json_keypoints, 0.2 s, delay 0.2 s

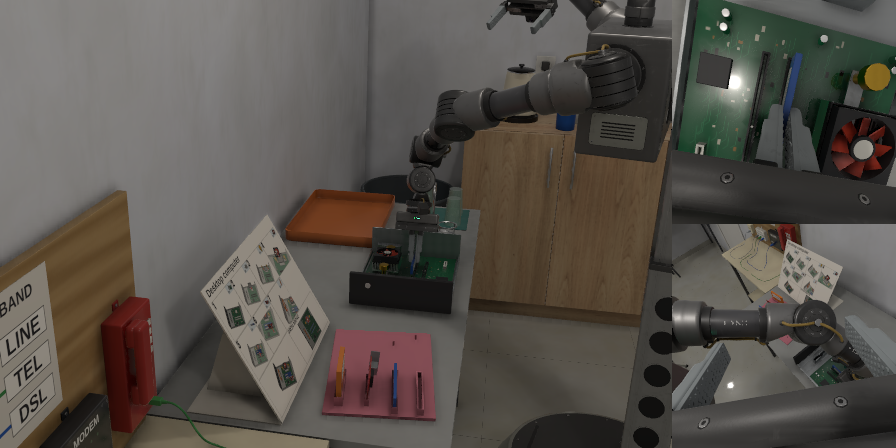R 331 25 668, 26 83 -50, 95 -30 -1, 110. L 518 117 60, -8 33 -94, 97 23 0, 5. Base. Camera -127 1975 893, 40 -85 -35, -90 -43 1
{"right": {"points": [300.4, -74.2, 727.7, 269.4, 44.6, 668.2, 393.3, 5.4, 667.2]}, "left": {"points": [527.6, 77.0, 173.0, 530.2, 119.9, 60.3, 506.2, 114.1, 60.3]}, "base": [0.0, 0.0, 0.000]}

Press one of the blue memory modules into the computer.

{"right": {"points": [300.5, -74.4, 727.5, 269.4, 44.5, 668.2, 393.3, 5.3, 667.1]}, "left": {"points": [527.1, 76.0, 170.9, 527.4, 118.4, 58.2, 508.0, 113.8, 58.2]}, "base": [0.1, 0.0, 0.000]}
